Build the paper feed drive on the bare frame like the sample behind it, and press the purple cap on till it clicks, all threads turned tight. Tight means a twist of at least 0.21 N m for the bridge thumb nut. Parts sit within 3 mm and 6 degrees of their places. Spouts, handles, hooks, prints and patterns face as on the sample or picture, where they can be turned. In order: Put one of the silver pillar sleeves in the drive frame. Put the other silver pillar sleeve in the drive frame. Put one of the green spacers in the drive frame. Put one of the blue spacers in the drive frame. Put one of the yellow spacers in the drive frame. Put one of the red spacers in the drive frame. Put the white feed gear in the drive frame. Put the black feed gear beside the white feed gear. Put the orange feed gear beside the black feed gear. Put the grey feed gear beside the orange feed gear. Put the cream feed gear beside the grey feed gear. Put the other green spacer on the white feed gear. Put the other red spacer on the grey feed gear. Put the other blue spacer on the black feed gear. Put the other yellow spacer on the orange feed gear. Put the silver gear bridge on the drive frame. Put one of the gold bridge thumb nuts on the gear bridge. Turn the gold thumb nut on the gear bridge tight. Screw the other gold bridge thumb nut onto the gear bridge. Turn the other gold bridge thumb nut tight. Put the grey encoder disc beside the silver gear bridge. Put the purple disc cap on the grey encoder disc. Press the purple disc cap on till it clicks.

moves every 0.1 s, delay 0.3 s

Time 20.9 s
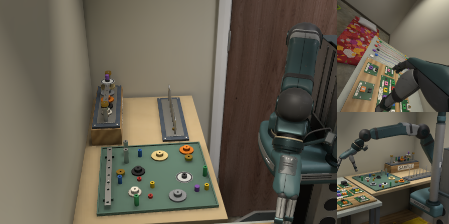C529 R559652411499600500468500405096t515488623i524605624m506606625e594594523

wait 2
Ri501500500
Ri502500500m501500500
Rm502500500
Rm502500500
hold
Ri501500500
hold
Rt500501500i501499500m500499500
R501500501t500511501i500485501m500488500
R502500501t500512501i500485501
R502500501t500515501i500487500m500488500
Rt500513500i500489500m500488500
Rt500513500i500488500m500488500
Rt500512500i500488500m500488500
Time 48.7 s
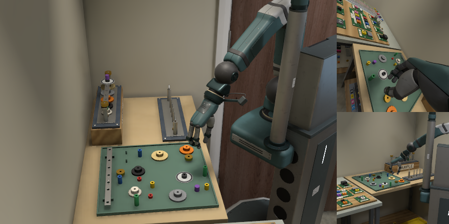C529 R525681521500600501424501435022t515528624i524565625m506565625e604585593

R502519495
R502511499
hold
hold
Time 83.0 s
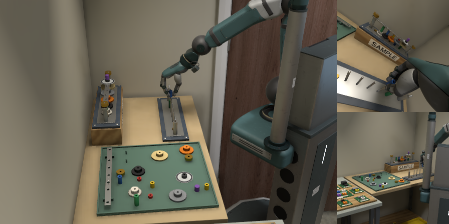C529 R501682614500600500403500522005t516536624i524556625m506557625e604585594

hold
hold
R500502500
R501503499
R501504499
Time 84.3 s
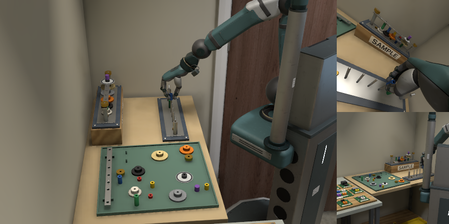C529 R501686614500600500403500522005t515536624i524556625m506557625e602585595

R500517500
R500526500
R500529500
R500526500
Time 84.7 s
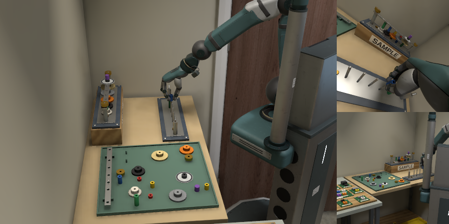C529 R501688614500600500403500522005t515536624i524556625m506557625e601585595

R500519500t499504499i500498500m500498500
R501510500500500500500t500501500i500499500m500499500
Rt500499500i500501500m500501500
Rt500497500i500503500m500503500
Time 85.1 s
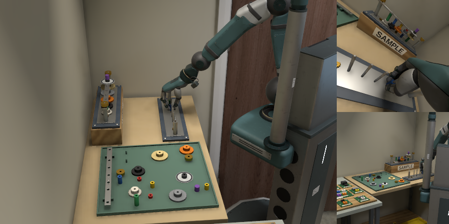C529 R501699614500600500403500522005t515536624i524556625m506557625e593586597

Rt500495500i500506500m500505500
Rt500495500i500508500m500506500
Rt500497500i500505500
Rm500502500
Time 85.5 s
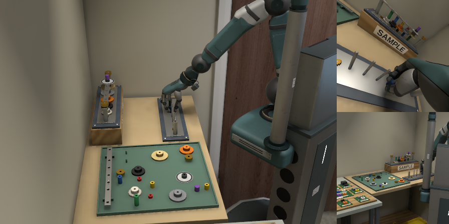C529 R501700614500600500403500522009t515534625i524558626m506559626e591586597

hold
hold
R500491500
R500481500
R500467500
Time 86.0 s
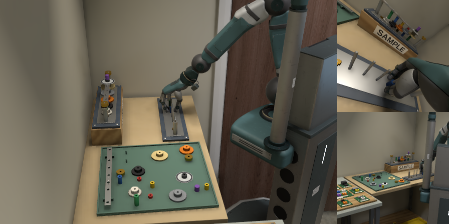C529 R501700614500600500403500522018t515530625i524563626m506564626e591586597

R500458500
R500456498
R499461494500498500500t500498500i500502500m500501500
R497475483500495499500
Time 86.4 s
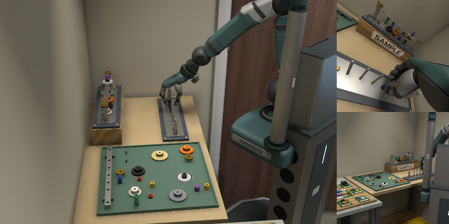C529 R501690614500600500403500522018t515530625i524563626m506564626e597585596

R496490471500492499500
R494500459500489500500
R493504450500487500500
R493506445499486500500
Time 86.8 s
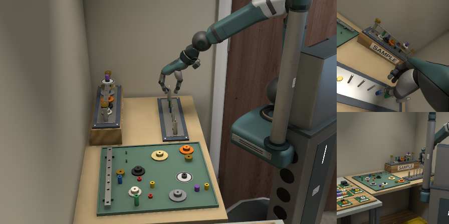C529 R501677609500600500402500517021t515529625i524565626m506565626e607585594

R493507444499486500500
R494507444499486500500
R493507443499486500500
R493507442499487500500
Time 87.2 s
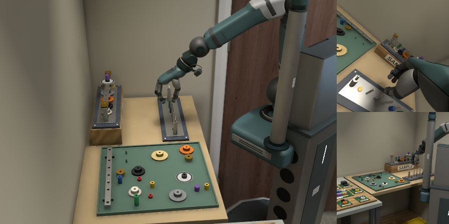C529 R498678589500600500400500499022t514528625i524565626m506565626e605585594

R494507442499487500500
R494507443499488501500
R494507443499488501500
R494507443499488500500
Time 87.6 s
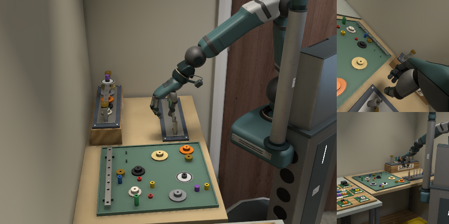C529 R494681567501600500402501479022t514528625i524565626m506565626e598585593

R494507443499489500500
R494507443499490500500
R494507443499490500500
R494507443499490500500
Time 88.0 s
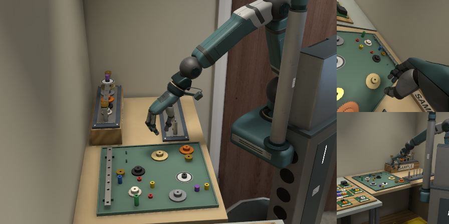C529 R491684544500600501407500462022t514528625i524565626m506565626e589587588

R495507444499491500500
R495507445499492500500
R494507447499492501500
R495512455499493501500
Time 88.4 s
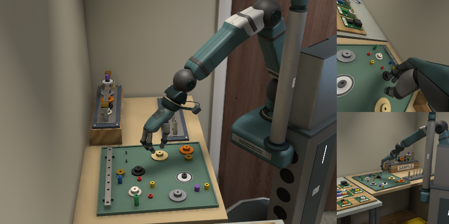C529 R489686524500600501413501451022t514528625i524565626m506565626e579590579

R497516466499495500500
R499518480
R500517491
R501510497
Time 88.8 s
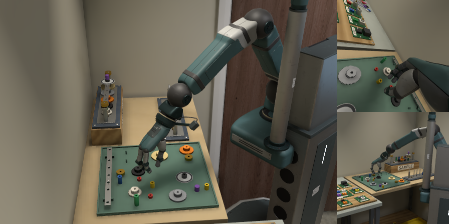C529 R486690501500600501420500440022t514528625i524565626m506565626e570596569

hold
hold
hold
R500507500
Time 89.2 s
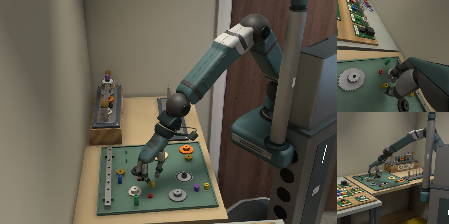C529 R485696497500600500420500440022t514528625i524565626m506565626e567600565

R500513500
R499515500
R500512500
R500507500
hold
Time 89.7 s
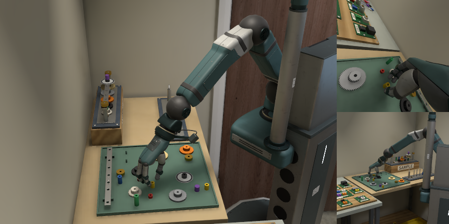C529 R485699497500600500420500440022t514528625i524565626m506565626e566601564

R500500500
Rt501506500i500494500m500494500
hold
Rt501506500i500494500m500494500
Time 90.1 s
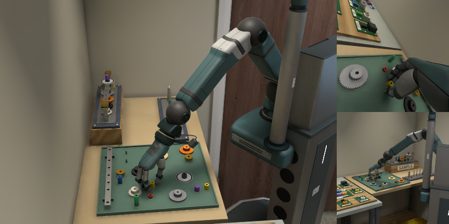C529 R485702497500600500420500440022t514528625i524565626m506565626e565602563

Rt500505500i500494500m500494500
Rt500505500i500494500m500494500
Rt500505500i500494500m500494500
Rt500502499i499497499m500498499
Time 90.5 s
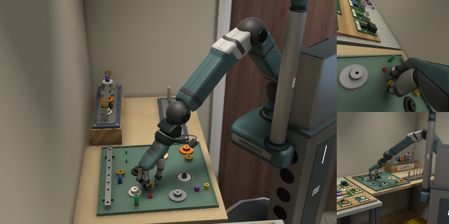C529 R485702497500600500420500440010t515534625i524559626m506559626e565602563

Rt500507498i499497499m500497498
Rt500508497m500497497
hold
Rt500507498i499497499
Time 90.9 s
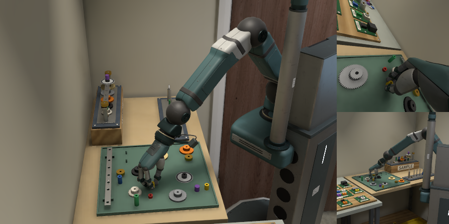C529 R485702497500600500420500440006t515534625i524555626m506556627e565602563

hold
hold
R500492503
R500484507500501500500
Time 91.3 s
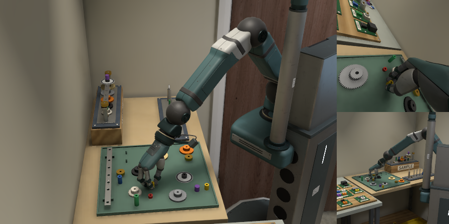C529 R485702497500600500420500440005t515536625i524556626m507556626e565602563

R500481520500503500500
R500484533500505500500
R500487545500507500500
R500489552500508500500
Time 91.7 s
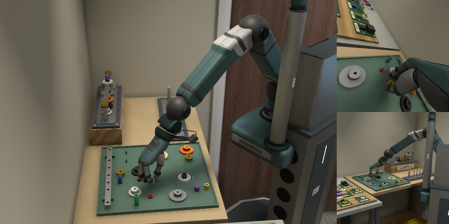C529 R485698499500600500420500440005t515536625i524556626m507556626e566600564

R499491555501509500500
R500491555501509500500
R501491555500510500500
R502491555500510500500
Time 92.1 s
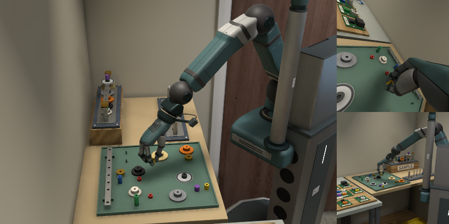C529 R486693519500600499414499449005t515536625i524556626m507556626e572594574

R504492556501510499500
R505492556501511499500
R507492556500511500500
R509492556501511500500
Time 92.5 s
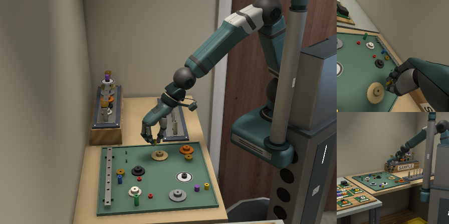C529 R487689541499600499407499462005t515536625i524556626m507556626e580589583

R511492555501511499500
R512492555501512499500
R513492556500513500500
R514492556500513500500
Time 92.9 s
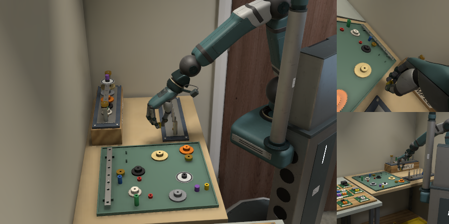C529 R491685563500600500402499478005t515536625i524556626m507556626e590586590

R514492555501513500500
R513493554501513500500
R511495548501512500500
R510498539501510499500
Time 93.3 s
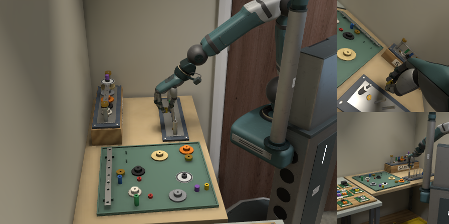C529 R497682585500600499400500497005t515536625i524556626m507556626e600585594

R506504525501506499500
R502509513
R501508506500501500500
hold
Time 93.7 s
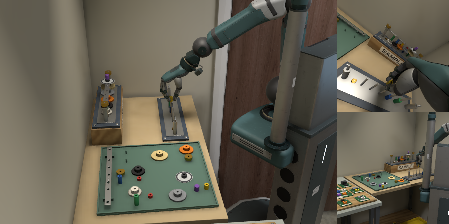C529 R501681602500600499401500512005t515536625i524556626m507556626e607585594

hold
hold
hold
hold
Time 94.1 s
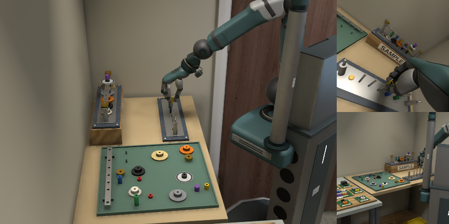C529 R502683604500600500401500514005t515536625i524556626m507556626e606585594

R500502500
R500503500
R500504500
R500504500
R500504500
R500504500
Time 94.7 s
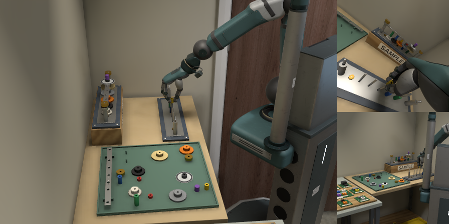C529 R502684604500600500401500514005t515536625i524556626m507556626e605585594

hold
hold
Rt501507498m500497499
hold
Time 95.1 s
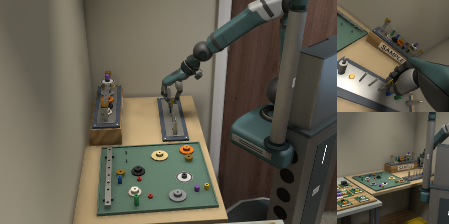C529 R502686604500600500401500514005t515536625i524556626m507556626e604585594

R500501500
R500508500
R500517501
R500526501
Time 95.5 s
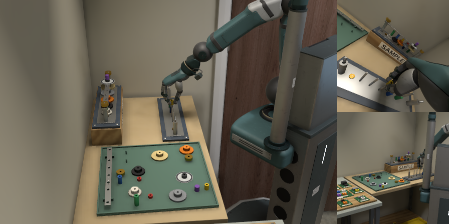C529 R502686604500600500401500514005t515536625i524556626m507556626e604585594

R500529500
R501526500
R500519500t501505499i500498499m500498499
R500510500t500502500i500499500m500499500
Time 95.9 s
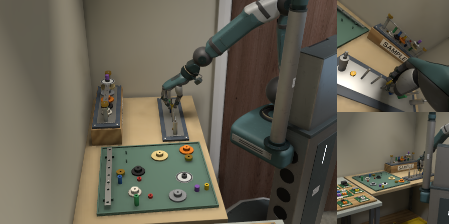C529 R502692605500600500401500514005t515536625i524556626m507556626e599585595

Rt500499500i500501500m500501500
Rt500497500i500503500m500503500
Rt500495500i500505500m500505500
R500500500500500500500t500493499i500509499m500508499
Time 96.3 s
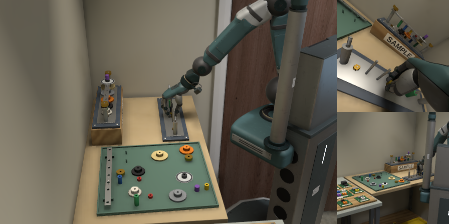C529 R502701605500600500401500514006t515535625i524556626m507556626e593586596

Rt500497499i500506499m500505499
hold
Rt500501500
Ri500499500
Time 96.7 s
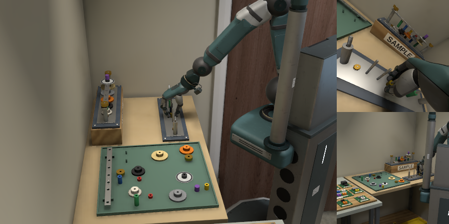C529 R502701604500600500401500514015t515530625i524561626m507561626e593586596

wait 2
R500491500
R500480500
R500467500
R500460499
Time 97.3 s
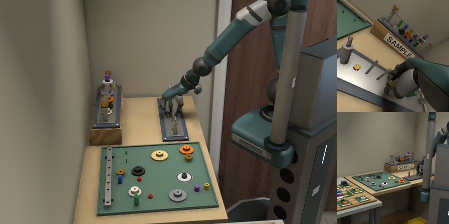C529 R502701604500600500401500514019t515530624i524563625m507564625e593586596

R499464494500498500500
R496474485500495500500
R491488471500492500500
R488498459500489500500
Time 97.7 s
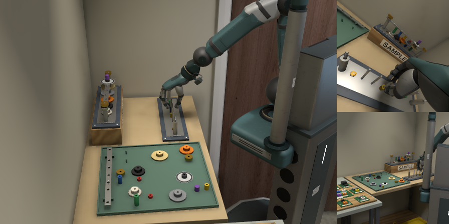C529 R502688604500600500401500514018t515530624i524563625m507564625e602585595

R487504451500487500500
R486506446500486500500
R486506444499487500500
R486506443499487500500
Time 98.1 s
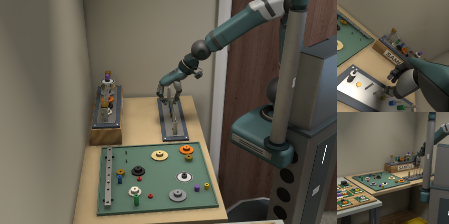C529 R499682594500600500400500503018t515530624i524563625m507564625e604585594

R486506443499488500500
R486506444499488500500
R486506444499489500500
R486506443499489501500
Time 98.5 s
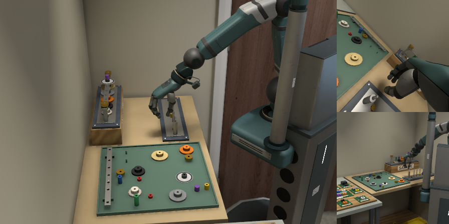C529 R493684572500600501401500483018t515530624i524563625m507564625e595585592

R487506443499490501500
R487506444499491500500
R487506445499491500500
R486506444500491500500
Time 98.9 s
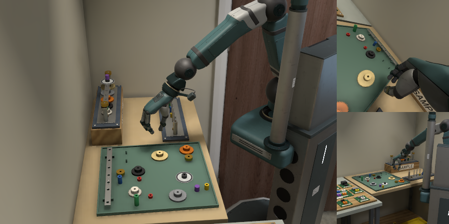C529 R486686549500600501406500467018t515530624i524563625m507564625e583588586

R486506444499492501500
R487507447499493501500
R490510455499494501500
R492515466499496500500
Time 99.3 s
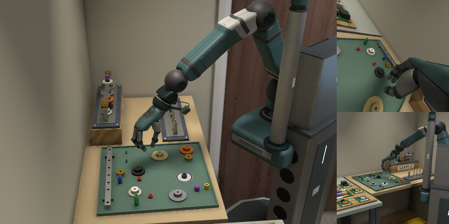C529 R480689527501600501411501455018t515530624i524563625m507564625e573593577

R496518480499498500500
R499517491
R501510498
hold
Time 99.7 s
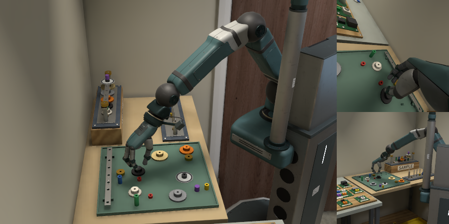C529 R475693508500600500415500447018t515530624i524563625m507564625e564600568

hold
R500500500
R500501500
R500505500500499500500
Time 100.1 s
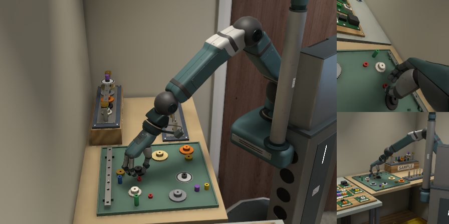C529 R475698506500600500416500447018t515530624i524563625m507564625e562602566

R500510500
R500513499
R500512500500500500500
hold
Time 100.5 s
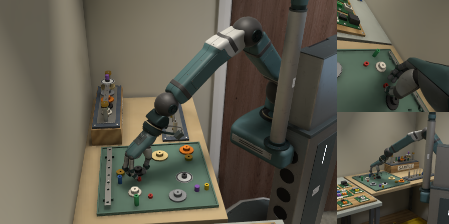C529 R475699506500600500416500446018t515530624i524563625m507564625e562602566

hold
R500501500
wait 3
R500500500t500505500i500496500m500496500
hold
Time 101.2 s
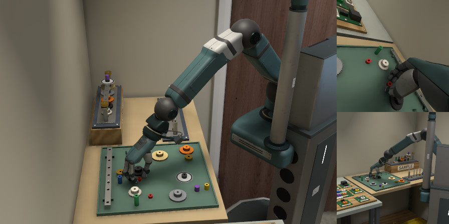C529 R475703506500600500416500446018t515530624i524563625m507564625e560604565

Ri500496500m500496500
Rt500506500i500496500m500495500
Ri500496500
Rt500506499i500496500m500495500
Rt500502499i500495500m499500500
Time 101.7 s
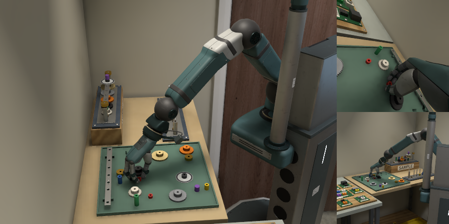C529 R475703506500600500416500446011t515533625i524559625m507560625e560604565

Ri500495500
Rt500506498i499499499m499498499
Rt500508498m500496499
R500499500
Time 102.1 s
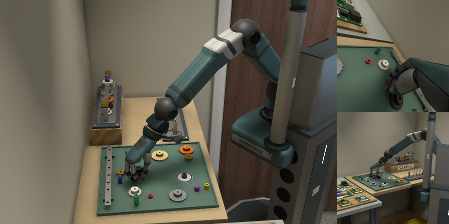C529 R475703506500600500416500446007t515534625i525555626m507557626e560604565

R500495500t500506499
R500491500i499498499
Rt500504499
R500497500
